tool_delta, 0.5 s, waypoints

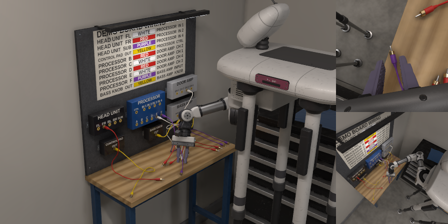R 71 1049 1950, -9 90 -42, -98 0 21, 26. Camera 1117, 0 38 93, 100 0 0

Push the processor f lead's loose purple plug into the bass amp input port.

R499499509501500499500
